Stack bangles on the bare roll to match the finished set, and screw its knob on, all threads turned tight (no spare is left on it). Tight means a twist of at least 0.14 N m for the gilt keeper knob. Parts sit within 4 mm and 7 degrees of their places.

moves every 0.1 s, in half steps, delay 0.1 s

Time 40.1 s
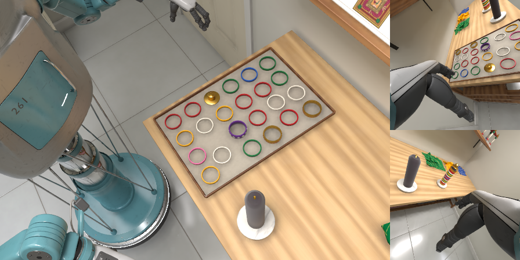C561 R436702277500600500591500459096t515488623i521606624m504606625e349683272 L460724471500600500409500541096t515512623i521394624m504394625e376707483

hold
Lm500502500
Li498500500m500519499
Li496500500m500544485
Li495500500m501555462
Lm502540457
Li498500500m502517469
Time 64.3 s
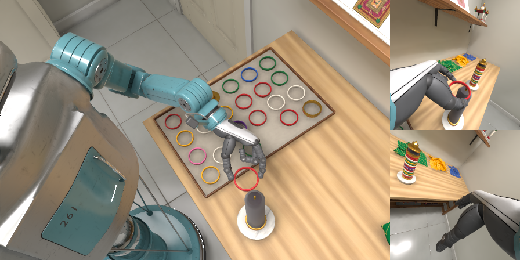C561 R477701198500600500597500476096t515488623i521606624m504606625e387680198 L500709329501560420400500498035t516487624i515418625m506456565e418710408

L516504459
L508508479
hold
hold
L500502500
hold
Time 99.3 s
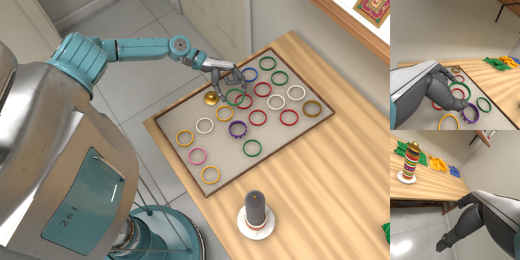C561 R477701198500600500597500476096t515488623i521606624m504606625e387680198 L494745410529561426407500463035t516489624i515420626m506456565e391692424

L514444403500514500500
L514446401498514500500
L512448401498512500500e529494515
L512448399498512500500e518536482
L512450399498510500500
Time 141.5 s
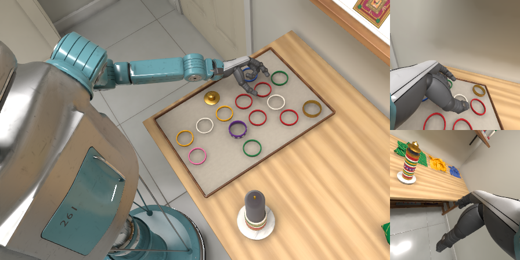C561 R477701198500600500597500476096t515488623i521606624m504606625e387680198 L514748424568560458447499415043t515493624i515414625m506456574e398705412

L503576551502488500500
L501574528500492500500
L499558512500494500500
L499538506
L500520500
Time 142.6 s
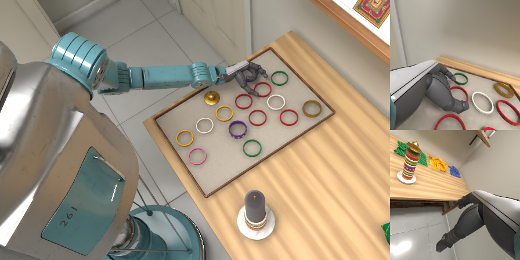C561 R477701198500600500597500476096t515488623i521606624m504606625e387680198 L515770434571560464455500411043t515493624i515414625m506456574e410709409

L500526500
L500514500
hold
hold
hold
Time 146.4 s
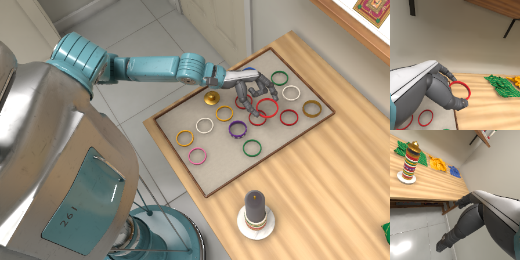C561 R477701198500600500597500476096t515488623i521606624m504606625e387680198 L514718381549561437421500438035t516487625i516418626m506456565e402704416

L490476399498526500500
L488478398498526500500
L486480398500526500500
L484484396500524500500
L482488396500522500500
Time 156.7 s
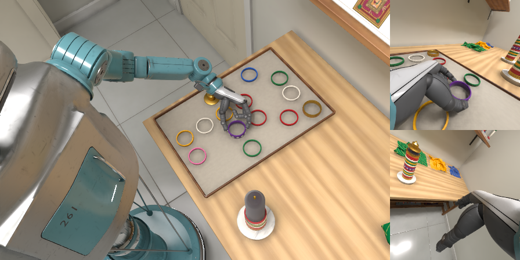C561 R477701198500600500597500476096t515488623i521606624m504606625e387680198 L494771397503560420400500496037t515490624i515420625m506456571e413705417

Li501506499m500500497
L500498500i501507499m500500497
L500490498
L500478496
L501458490500502500500
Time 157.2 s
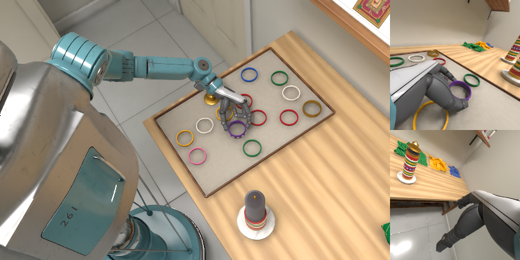C561 R477701198500600500597500476096t515488623i521606624m504606625e387680198 L494770397503560420400500496036t515489624i515420625m506456567e412704418

L502442480
L503426466500504500500
L507416452498506500500
L510414441498508500500e492458541
L510418435500508500500
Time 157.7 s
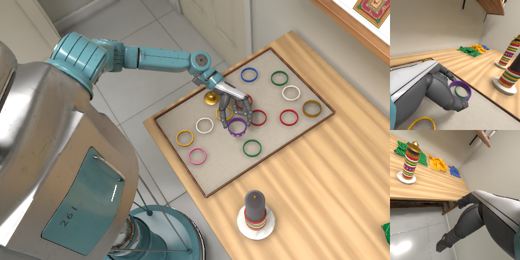C561 R477701198500600500597500476096t515488623i521606624m504606625e387680198 L495754390500560420400500499036t515489624i515420625m506456566e405698424

L509420431500508500500
L509422429498506500500
L511424427498506500500
L513426425
L514430423498504500500
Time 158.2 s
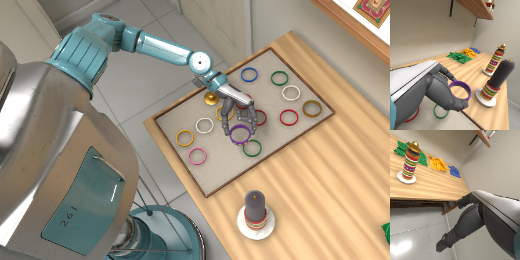C561 R477701198500600500597500476096t515488623i521606624m504606625e387680198 L497734372495561421400500506036t515489624i515420625m506456566e410686435

L512432421498504500500
L512434419e552498499
L512436417e539536476
L512440415e536560457
L513446413e544566446
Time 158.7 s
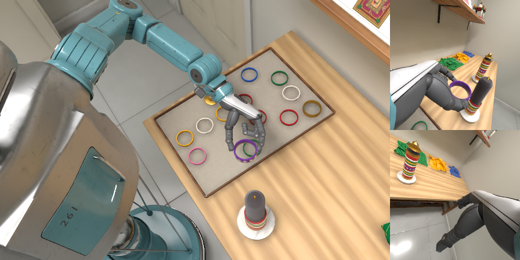C561 R477701198500600500597500476096t515488623i521606624m504606625e387680198 L500716351493560420400500509036t515489624i515420625m506456566e424682438

L511454409500496500500
L511464407500494500500t499494500m500499499
L506484414500494500500
L503504430500494500500
L500520456
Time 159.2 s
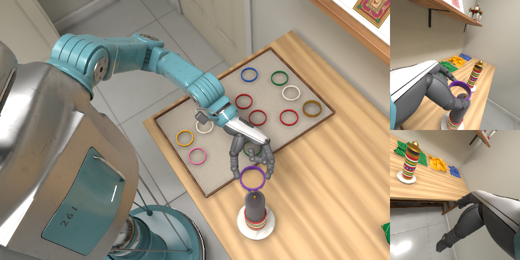C561 R477701198500600500597500476096t515488623i521606624m504606625e387680198 L503706328496560420400500505036t514489625i515420625m506456566e435700420

L498524480t501493500
L499516494500498500500
hold
L500502500
hold
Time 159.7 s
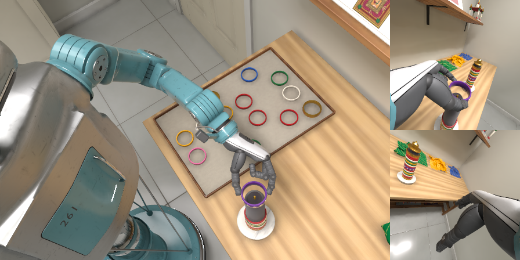C561 R477701198500600500597500476096t515488623i521606624m504606625e387680198 L503710322498560420400500502036t514489625i515420625m506455565e435705413

hold
L502510500
L502520500
L502530500
L500534500
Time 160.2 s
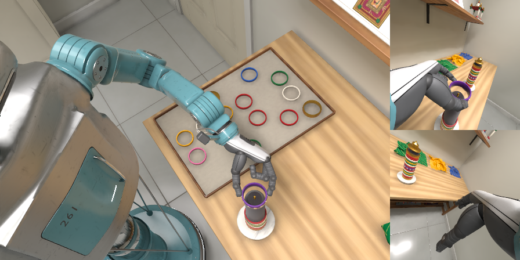C561 R477701198500600500597500476096t515488623i521606624m504606625e387680198 L504713322498560420400500503036t514489625i515420625m506455565e434706413

L500542502
L500546500
L500554500
L500562500
L500574500
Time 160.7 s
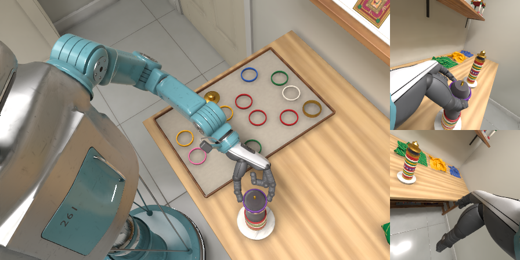C561 R477701198500600500597500476096t515488623i521606624m504606625e387680198 L504727322498560420400500503036t514489625i515420625m506455565e429707412

L500582500
L500576500
L500562500
L500540500
L500524500
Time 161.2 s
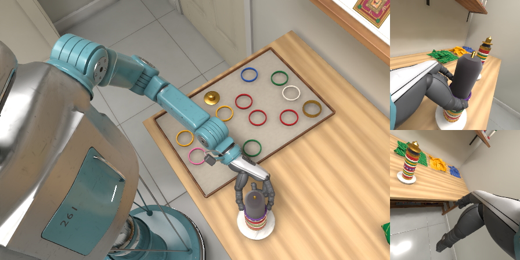C561 R477701198500600500597500476096t515488623i521606624m504606625e387680198 L504743321498560420400500503036t514489625i515420625m506455565e428709410

L500510500
L500504500
hold
Lt502493500i500506500
hold
Lt501497500i500503500
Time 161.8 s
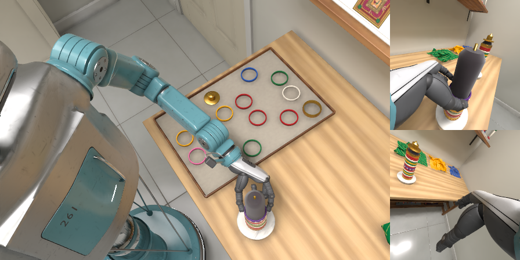C561 R477701198500600500597500476096t515488623i521606624m504606625e387680198 L504745321498560420400500503036t515489625i515420625m506455565e428709410

Lt499500500i500501500
Lt499501500i501499500
Lt499502500i500499500
Lt499502500i500498500
Lt500503500i500497500
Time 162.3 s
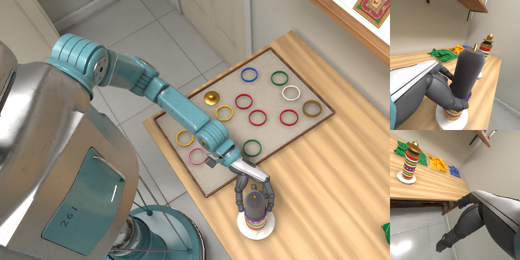C561 R477701198500600500597500476096t515488623i521606624m504606625e387680198 L504745321498560420400500503039t515491625i515418626m506455565e428709410

Lt500505500i500493500m500501503
Lt500504500m500501505
Li500496500m500500506
Lm500500505
L502494504m500500504
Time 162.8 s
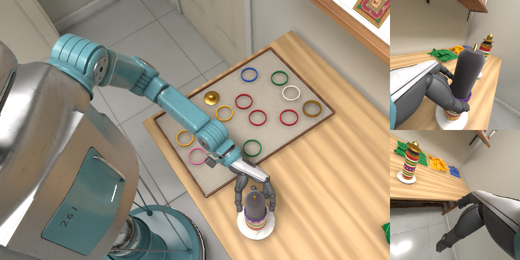C561 R477701198500600500597500476096t515488623i521606624m504606625e387680198 L504745321498560420400500503046t515496625i515412626m506456570e428709410

L501484510
L506468521500502500500t501500500
L517452532498504500500
L534442544500508500500
L551438553500512500500
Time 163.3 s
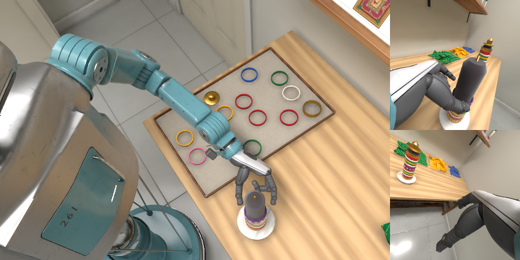C561 R477701198500600500597500476096t515488623i521606624m504606625e387680198 L505739326497560420400500504047t515496625i515411626m506456574e430705415

L559446558500512500500
L556466560500510500500
L552480559500510500500
L551494571e532446521
L552508585e495496506
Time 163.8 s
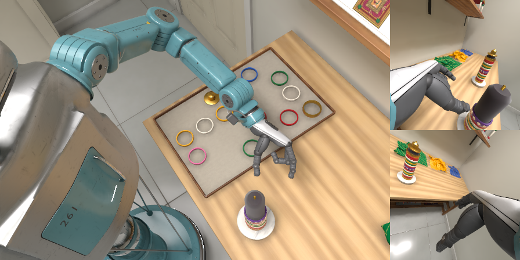C561 R477701198500600500597500476096t515488623i521606624m504606625e387680198 L520728342489561421401500514047t515496625i515411626m506456574e450680431

L537524594
L524534599498498500500
L510546599500494500500
L496554598500490500500
L487556595500488500500
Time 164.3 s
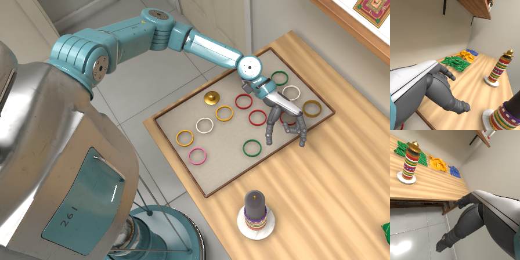C561 R477701198500600500597500476096t515488623i521606624m504606625e387680198 L527734365490560421401500512047t515496625i515411626m506456574e443686430

L477558592500486500500
L471560590502486500500
L465564587502486500500
L462564585500486500500
L458566582500484500500
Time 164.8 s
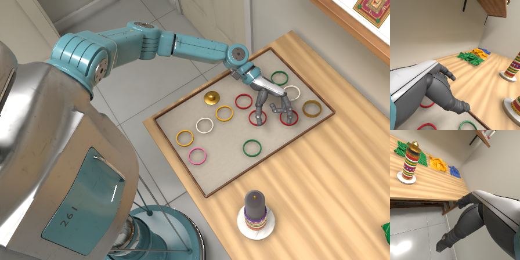C561 R477701198500600500597500476096t515488623i521606624m504606625e387680198 L521750389500560420400500500047t515496625i515411626m506456574e432694428

L459562572500486500500
L462556559500488500500
L474544542502490500500
L484534525502494500500
L493522513
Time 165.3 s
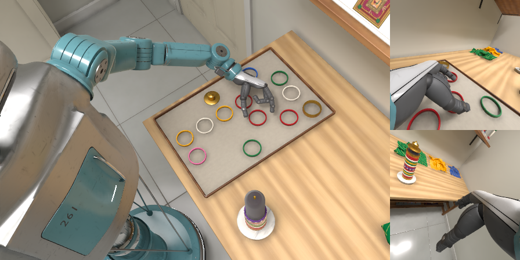C561 R477701198500600500597500476096t515488623i521606624m504606625e387680198 L511765406509560420401500488047t515496625i515411626m506456574e427700423

hold
hold
hold
L500502500
L500516500
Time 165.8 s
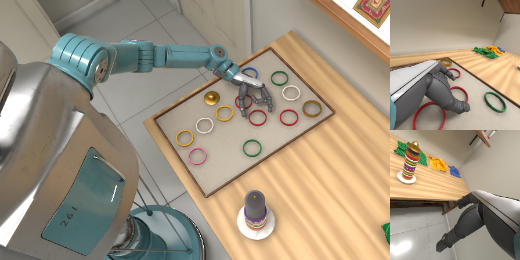C561 R477701198500600500597500476096t515488623i521606624m504606625e387680198 L511767408510560421401500488047t515496625i515411626m506456574e428701422

L500530500
L500534498
L500526498500498500500
L500514500
hold
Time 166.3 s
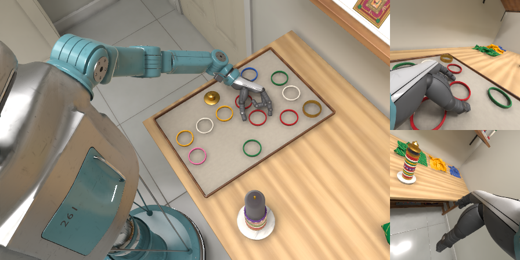C561 R477701198500600500597500476096t515488623i521606624m504606625e387680198 L511773408511560421401500487047t517497625i516412626m506456574e433703417

Li499502500
Lt498496500i499505500m500500497
hold
Lt498495500i499505500m500500497
Lt498496500i499505500m500500497
hold
Lt498496500i499505500m500500497
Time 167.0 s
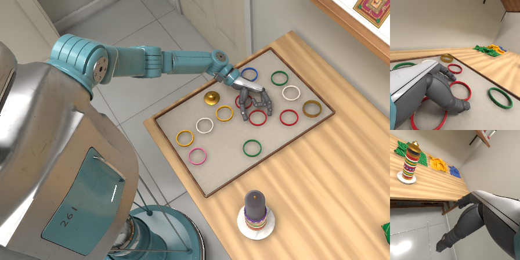C561 R477701198500600500597500476096t515488623i521606624m504606625e387680198 L511773408511560421401500487043t517494625i516415626m506456570e434703417

Lt498496500m500500497
Lt498496500i499505500m500500497
Lt498496500
Li500505500
Lt499496499
Li500505499
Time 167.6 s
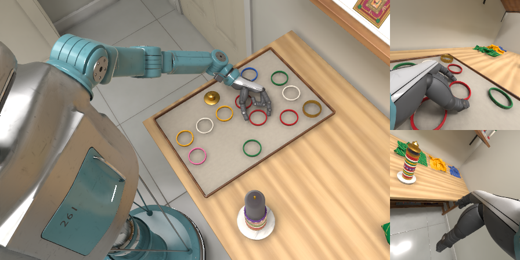C561 R477701198500600500597500476096t515488623i521606624m504606625e387680198 L511773408511560421401500487038t517490625i516417626m506456566e433703417

Lt498495499i499506499
L498502498t498495500i499507499
L500490496
L503474492500502502500t499494500i500507500e480486522
L512456479500506500500e479480530
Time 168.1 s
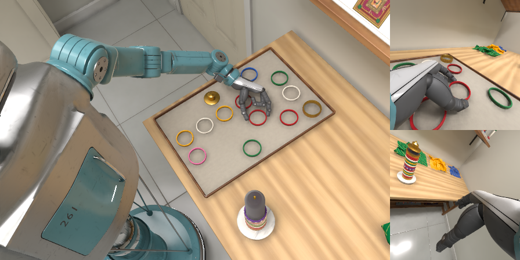C561 R477701198500600500597500476096t515488623i521606624m504606625e387680198 L511773408511560421401500487036t516489624i515419625m506456566e432703418

L522446464500510500500
L532436443500514500500
L538428425500516500500t501493500
L536426417500516500500
L533428415498516500500
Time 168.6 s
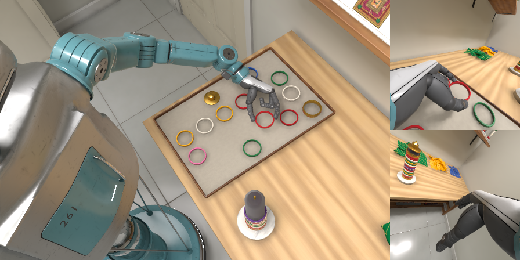C561 R477701198500600500597500476096t515488623i521606624m504606625e387680198 L517758396503560420400500496036t515489624i515420626m506456566e430697425

L527428412498516500500
L523428410500514500500
L517428407500514500500e538460522
L511428409498512500500e542458518
L505428408498510500500
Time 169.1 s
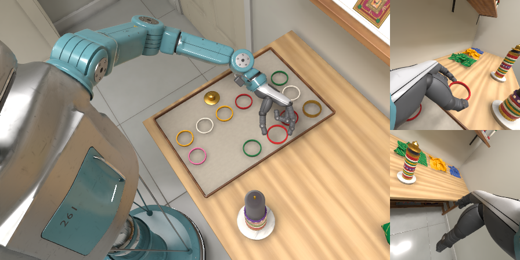C561 R477701198500600500597500476096t515488623i521606624m504606625e387680198 L523740373492560421401499510036t516489625i515420626m506456566e438689431

L497430407500508500500
L489432408500506500500
L483432410
L474436415
L467442422
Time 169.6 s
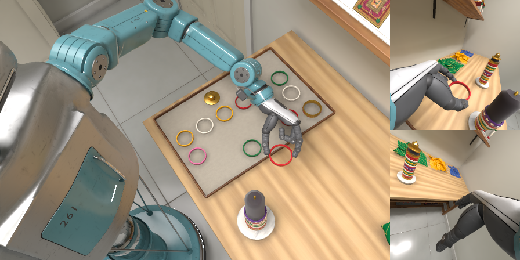C561 R477701198500600500597500476096t515488623i521606624m504606625e387680198 L522722349487561422401500517036t516489625i515420626m506456566e450675434

L456448421498496502500e499528486
L446450418500492500500e483568472
L443460426500488500500e473584463
L444476438498488500500
L456496457498490500500
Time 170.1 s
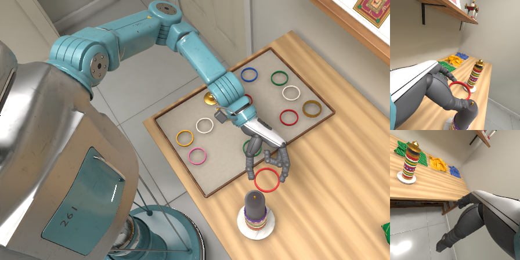C561 R477701198500600500597500476096t515488623i521606624m504606625e387680198 L510708328490560421401500512036t516489625i515420626m506456566e450683429

L474514477
L489518491500498500500
L496512498
hold
hold
